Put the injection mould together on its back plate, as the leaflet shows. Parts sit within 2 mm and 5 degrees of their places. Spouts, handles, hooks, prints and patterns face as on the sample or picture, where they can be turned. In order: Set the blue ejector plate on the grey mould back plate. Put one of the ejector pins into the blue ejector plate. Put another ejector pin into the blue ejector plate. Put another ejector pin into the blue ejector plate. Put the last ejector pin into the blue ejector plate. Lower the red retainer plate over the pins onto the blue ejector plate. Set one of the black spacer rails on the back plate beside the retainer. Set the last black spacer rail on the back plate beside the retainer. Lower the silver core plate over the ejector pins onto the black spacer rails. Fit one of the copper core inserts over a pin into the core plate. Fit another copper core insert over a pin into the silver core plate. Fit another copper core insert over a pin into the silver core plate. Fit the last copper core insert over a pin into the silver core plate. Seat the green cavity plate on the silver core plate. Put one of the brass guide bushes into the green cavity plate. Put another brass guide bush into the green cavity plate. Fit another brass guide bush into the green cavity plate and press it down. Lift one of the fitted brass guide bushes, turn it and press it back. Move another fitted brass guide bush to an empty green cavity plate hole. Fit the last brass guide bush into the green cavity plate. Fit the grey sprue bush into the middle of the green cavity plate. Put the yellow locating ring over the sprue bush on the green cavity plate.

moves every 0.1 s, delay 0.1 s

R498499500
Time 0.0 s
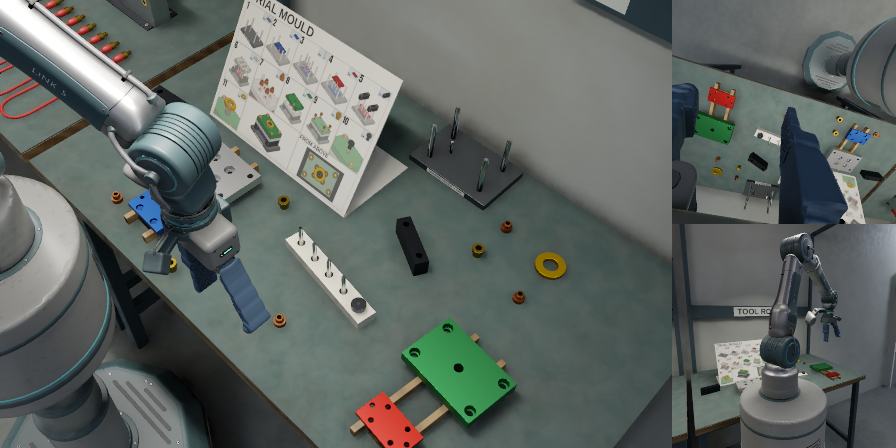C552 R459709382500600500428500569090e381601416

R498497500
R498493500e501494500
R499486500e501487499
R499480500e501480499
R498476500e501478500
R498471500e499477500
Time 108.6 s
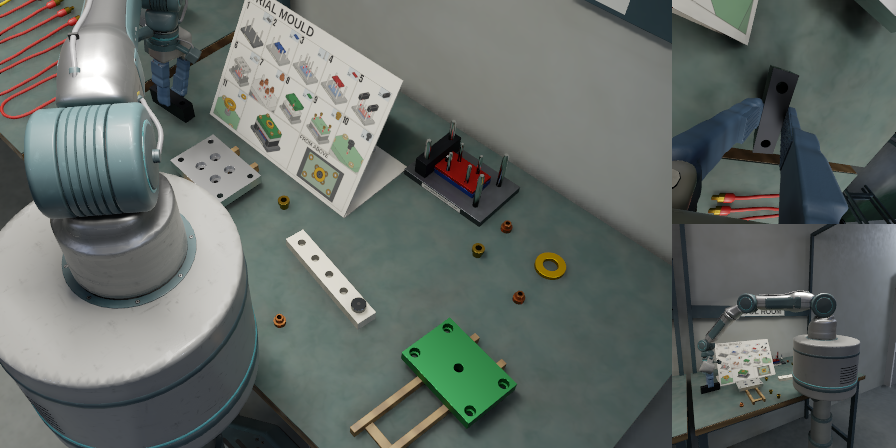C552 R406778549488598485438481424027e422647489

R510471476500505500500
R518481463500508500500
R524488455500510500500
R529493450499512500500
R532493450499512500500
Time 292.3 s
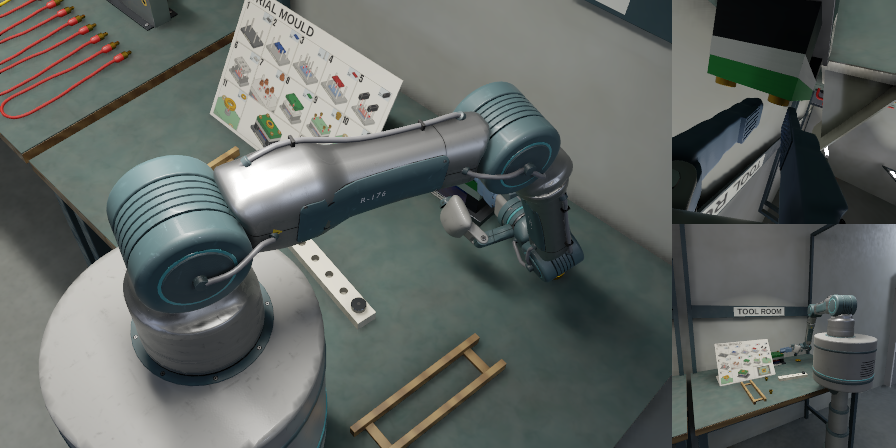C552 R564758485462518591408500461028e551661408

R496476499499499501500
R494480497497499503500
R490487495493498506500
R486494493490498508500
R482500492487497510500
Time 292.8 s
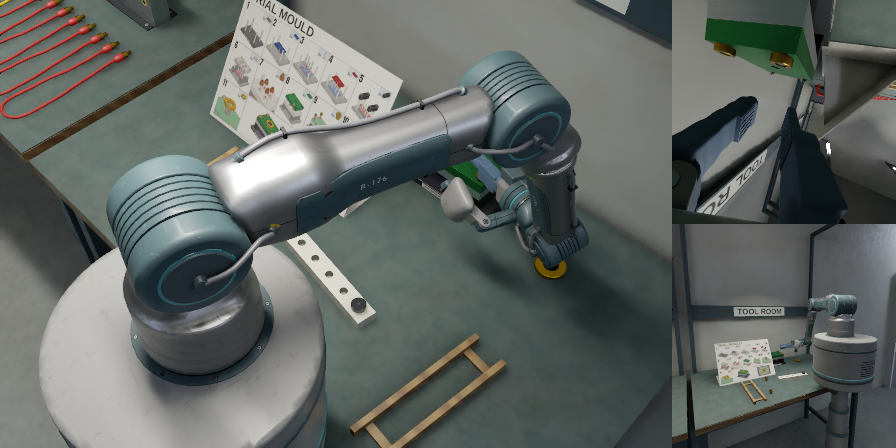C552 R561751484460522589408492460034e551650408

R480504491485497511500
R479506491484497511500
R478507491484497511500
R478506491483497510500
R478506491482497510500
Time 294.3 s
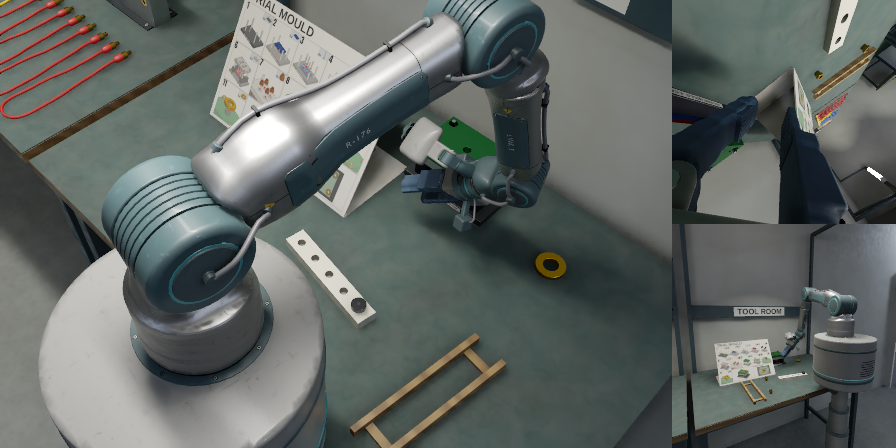C552 R530761471438566542426433494034e539631423

R474507494481499498500
R474508495481499496500
R473509496480499495500
R472509497481499494500
R472508498482499492500
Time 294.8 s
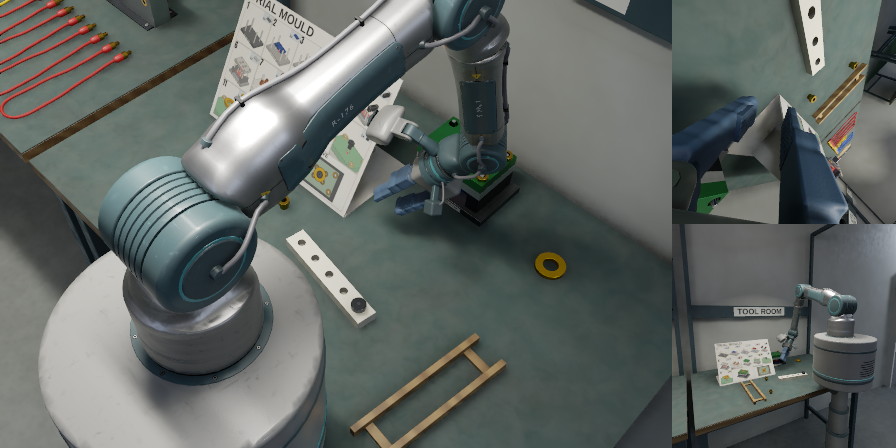C552 R517766469442579517422439516034e527626433

R472509499483499490500
R471509501484500488500
R470510503486500486500
R468511505488501485500
R466511507490501483500
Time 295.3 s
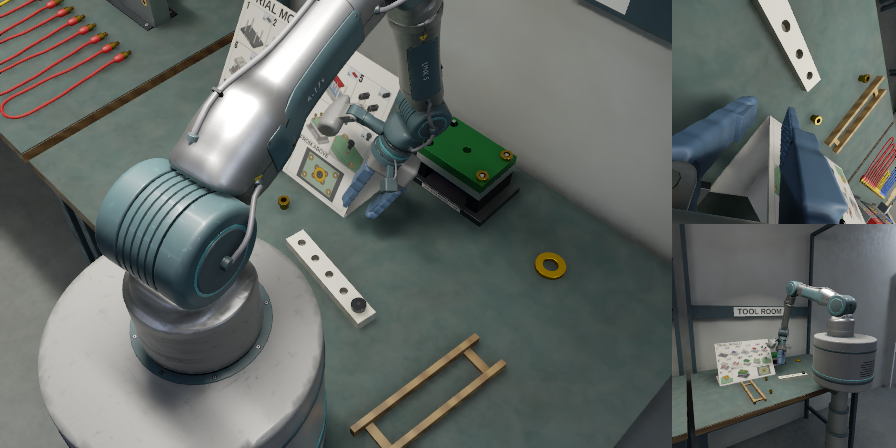C552 R501772470461592491411466530034e508624447

R465512510493502482500
R462513514496502481500
R459514519501504482500
R458514523505505483500
R461512523508507487500
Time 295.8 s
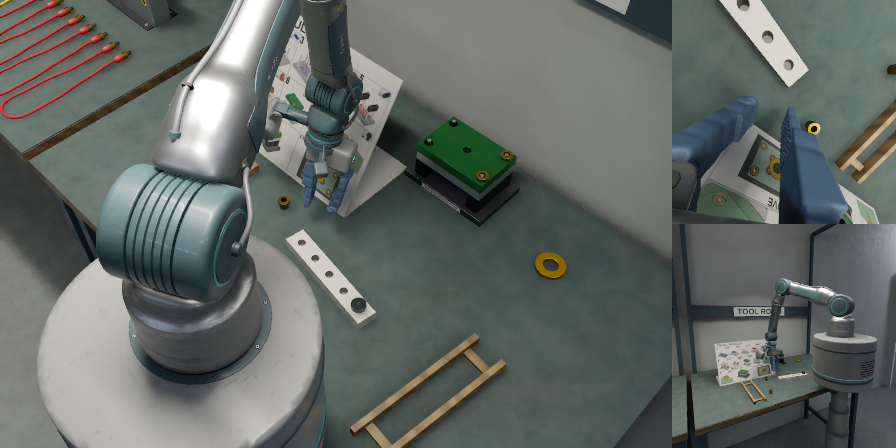C552 R482779479491599488407496536034e481625458

R466510522509507491500
R476507516508505495500
R485504510505503497500
R493501504503502499500
hold
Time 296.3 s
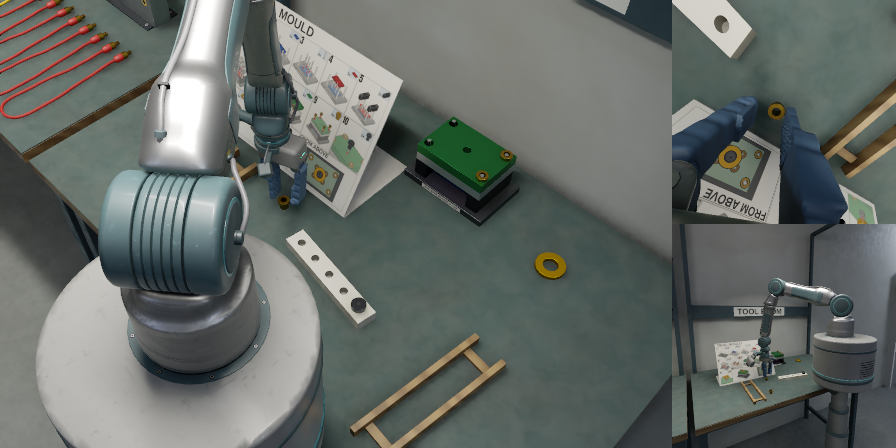C552 R470783486501600498409501542034e467627461

hold
hold
R500498499
hold
hold
R502498498
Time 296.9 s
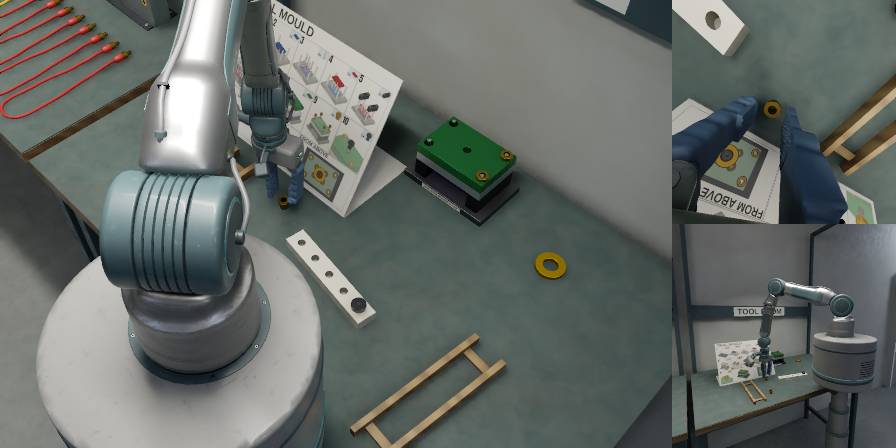C552 R470783486500600499410501543034e467627460

hold
hold
hold
R500501499
R501504498
R501508498
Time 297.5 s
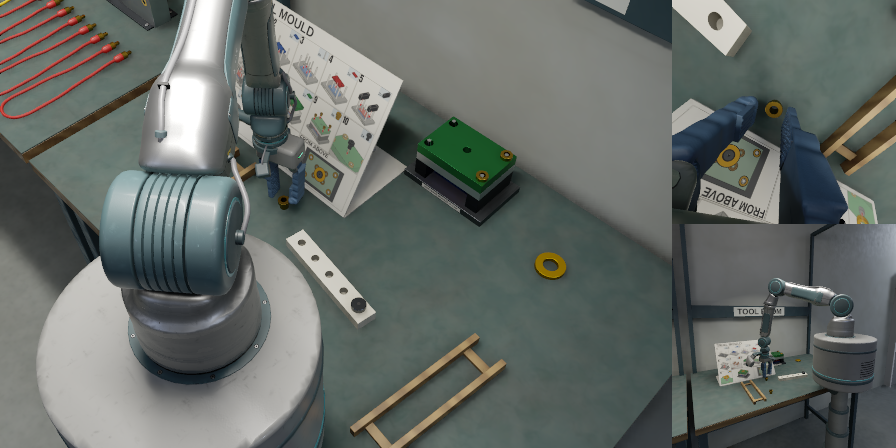C552 R471784486500600499410501543034e468628461

R501510498
R500511498
R501511498
R501509498
R501506498
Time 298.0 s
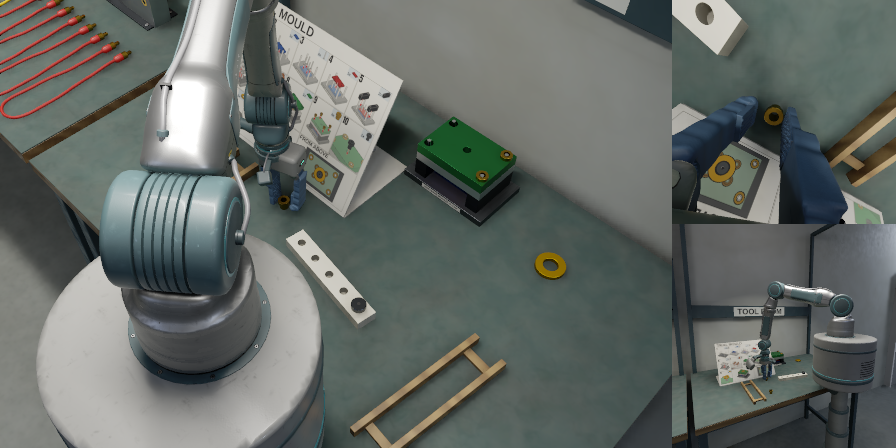C552 R471789486500600499410501543034e468633462

R501502498
hold
hold
R500499499500500500484
hold
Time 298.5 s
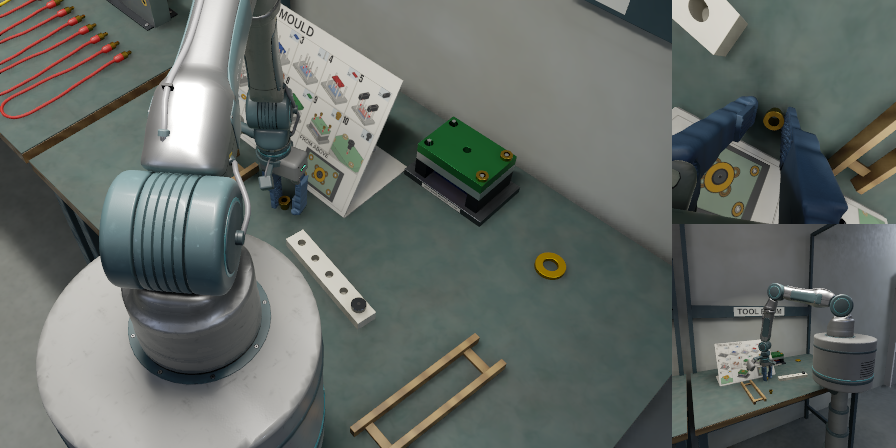C552 R472791486500600499410501543034e469634462

hold
hold
hold
hold
R500498499500500500492
hold
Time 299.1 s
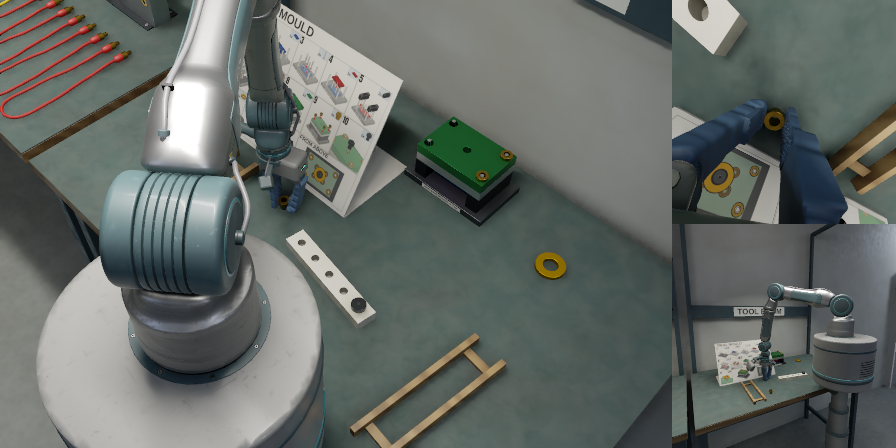C552 R472791486500600499410501543022e469634462

hold
R500497498
R500496498
R500494499
R500493499
